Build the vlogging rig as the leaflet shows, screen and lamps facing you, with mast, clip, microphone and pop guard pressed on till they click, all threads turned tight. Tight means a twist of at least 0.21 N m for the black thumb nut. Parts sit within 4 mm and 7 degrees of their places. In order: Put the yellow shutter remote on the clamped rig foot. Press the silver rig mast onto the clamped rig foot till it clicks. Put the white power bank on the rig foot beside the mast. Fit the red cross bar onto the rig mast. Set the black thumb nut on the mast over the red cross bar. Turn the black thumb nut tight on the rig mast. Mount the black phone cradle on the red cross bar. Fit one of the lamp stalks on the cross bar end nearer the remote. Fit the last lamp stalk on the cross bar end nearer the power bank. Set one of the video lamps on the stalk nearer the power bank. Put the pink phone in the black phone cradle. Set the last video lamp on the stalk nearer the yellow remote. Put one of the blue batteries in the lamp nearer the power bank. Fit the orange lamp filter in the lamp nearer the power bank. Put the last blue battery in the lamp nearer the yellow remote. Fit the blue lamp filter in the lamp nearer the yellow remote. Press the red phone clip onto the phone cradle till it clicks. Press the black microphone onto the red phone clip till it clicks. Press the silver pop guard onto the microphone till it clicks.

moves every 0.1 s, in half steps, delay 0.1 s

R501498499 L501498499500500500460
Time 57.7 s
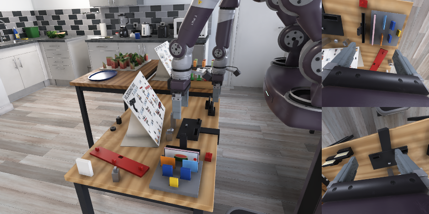C526 R570607494501600500467500406094e581481487 L518587421501600499466500406094e552474399

L500504492501500501460
L497514480501498504460
L490530459501496507467
L484548435504496513500
L480564414506494517500
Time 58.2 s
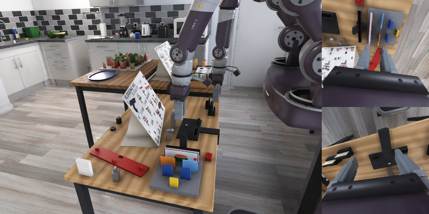C526 R570607494501600500467500406094e581481487 L516592415497600501468500405028e550475397

L475572404504494518500
L477584408504494518500
L481594423504494516500
L488602442503496511500
L490602459501498510500
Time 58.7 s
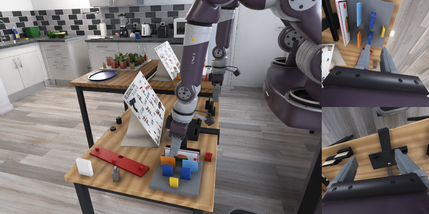C526 R570607494501600500467500406094e581481488 L510615394484599505473500404028e538488387

L496590476
L500562489
L501534496
Le586536485
Le589526485
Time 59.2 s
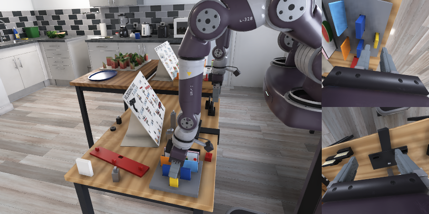C526 R570607494501600500467500406094e581481487 L509632390481598505473500404028e531507384

L501498501e589524485
Le589524485
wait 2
L500510500500498500500
L499524499
L499538499
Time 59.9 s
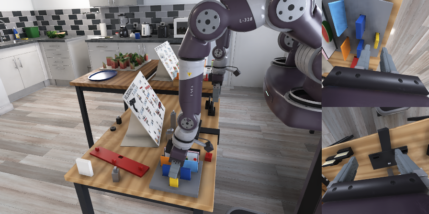C526 R570607494501600500467500406094e581481487 L509633390480598505474500403028e531508384

L500546500501500501500
L501540499
L503524500
L503510500
hold
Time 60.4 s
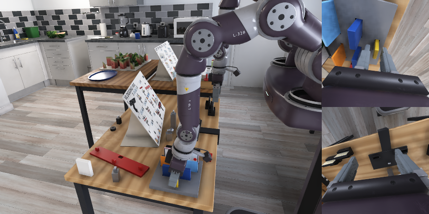C526 R570607494501600500467500406094e581481487 L508643390480598506474500403028e528518384

hold
L501498499500500500472
hold
hold
hold
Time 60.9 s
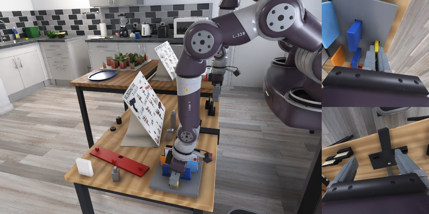C526 R570607494501600500467500406094e581481487 L508644390480598506474500403009e528518384

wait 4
L501496499
hold
hold
hold
L503482500
L503462500
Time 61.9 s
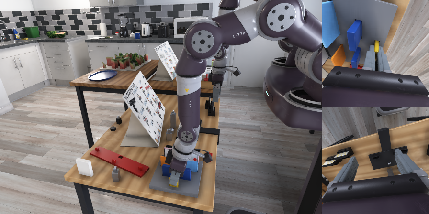C526 R570607494501600500467500406094e581481487 L508643390480598506474500403009e528518384

L503428500
L507402504500500497500
L527402521497500491500
L552420541496504484500
L579452566496528479500
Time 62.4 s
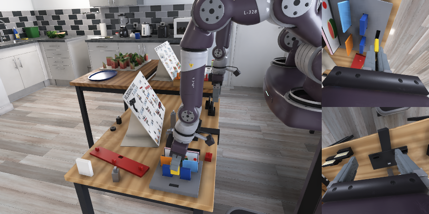C526 R570607494501600500467500406094e581481488 L511625391482598505474500403009e534500385

L598480586497554477500
L608504593497568480500
L615518591497572483500
L615522589499572487500
L614522587501574490500
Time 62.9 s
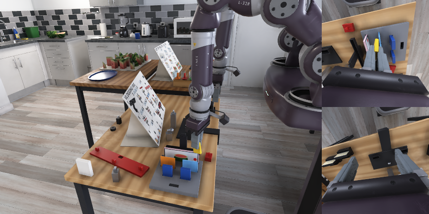C526 R570607494501600500467500406094e581481487 L534620412500600503435502424009e541493405

L612522586503574492500
L612522586503574492500
L610522586503572494500
L608522587506572494500
L608520587509572494500
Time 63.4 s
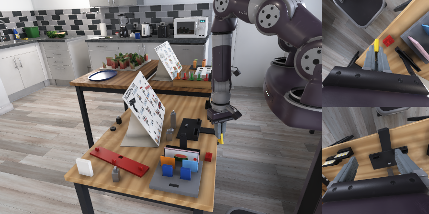C526 R570607494501600500467500406094e581481487 L562625435507600500402507479009e560498432

L604520580510568496500
L576514563516548499500
L548510546518524502500
L529508536521512504500
L527508530521510504500
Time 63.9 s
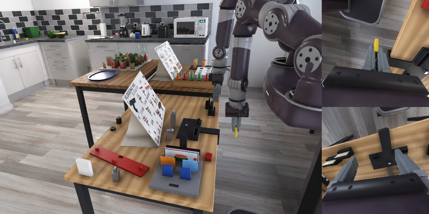C526 R570607494501600500467500406094e581481487 L584630453509599506404507527009e580503443

L527510527518510504500
L521520521513506504500
L513522513508502503500
L506512503
hold
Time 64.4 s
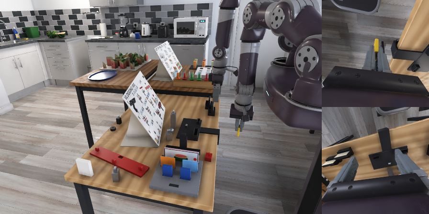C526 R570607494501600500467500406094e581481488 L590634460507598519406500534009e586508444

hold
hold
hold
hold
B504497501
B513491503
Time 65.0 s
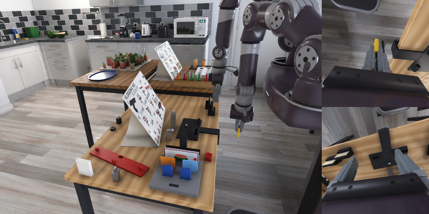C526 R570607494501600500467500406094e581481487 L590634460507598519406500534009e587509444

B524483506
B535475508
B543469510
B549466511
B552464512
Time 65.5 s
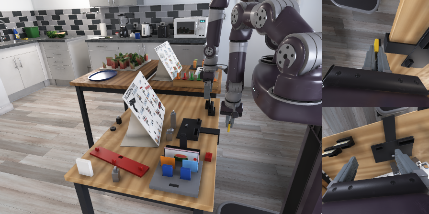C526 R559606506500600500469500405094e570481500 L580634473506598520405500532009e576509457

B553463512
B550465512
B547467511
B540472509
B531478507
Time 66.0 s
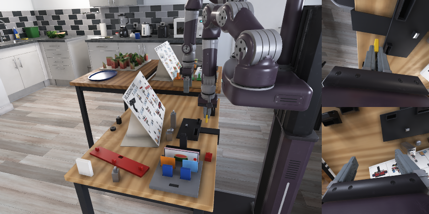C526 R535607530501600499473500404094e547481524 L557635498506598519404500528009e555509481

B521485505
B510493503
hold
hold
hold
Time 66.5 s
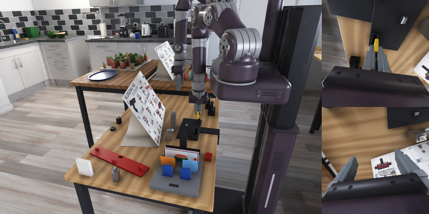C526 R526607538501600500475500403094e538480532 L549635506506598520403500526009e547509489

hold
hold
hold
hold
hold
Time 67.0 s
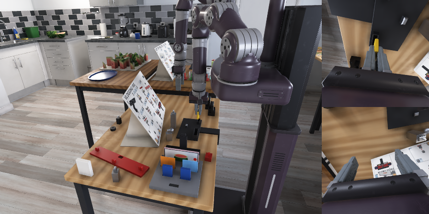C526 R526607538501600500475500403094e538481532 L549635506506598520403500526009e547509489

hold
hold
hold
hold
hold
hold
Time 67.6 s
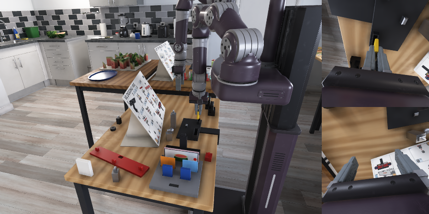C526 R526607538501600500475500403094e538481532 L549635506505598520403500526009e547509489

L503500497
L506502498
L506506498
L503508497
L502510499
L502510499
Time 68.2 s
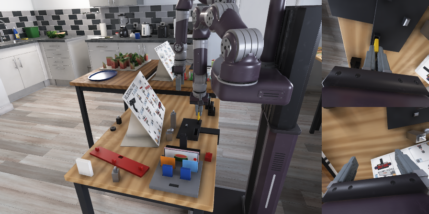C526 R526607538501600500475500403094e538481532 L550636506506598520403500526009e547510490

L500510497
L500510497
L502510499
L502510499
L502510499
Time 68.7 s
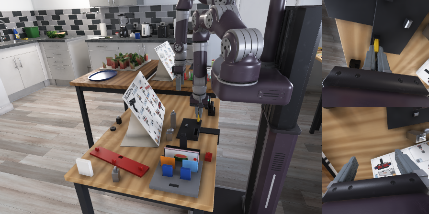C526 R526607538501600500475500403094e538481532 L550639506506598520403500526009e547513490

L500510497
L500510497
L502508499
L502504499
hold
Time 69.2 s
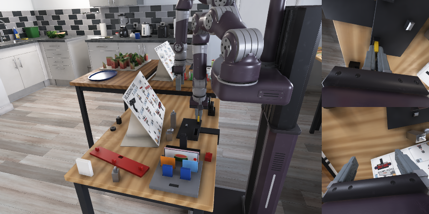C526 R526607538501600500475500403094e538481532 L550642506506598520404500526009e547516491

hold
L502498499
hold
hold
hold
L500498497500500500525
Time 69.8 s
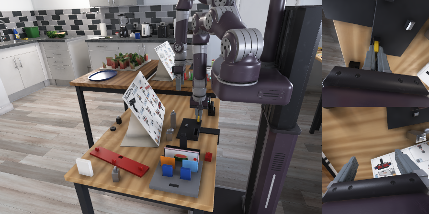C526 R526607538501600500475500403094e538481532 L550642506506598520404500526009e547516491

hold
hold
L502500499
L502498499
L502486499
R502498496499500498460 L500470497
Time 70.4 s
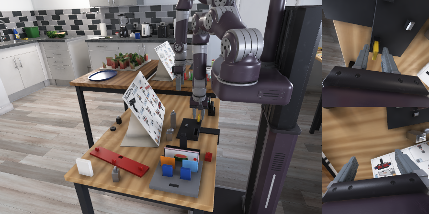C526 R526607538501600500475500403094e538481532 L550641506506598519403500526034e547516491

R501500489496500493500 L495444488501496502500
R501504479494496484500 L487424475498490501500
R496510461491470479500 L466426447496476501500
R491514445487442482500 L448438419493462501500
R486520433488418489500 L435456398493454501500
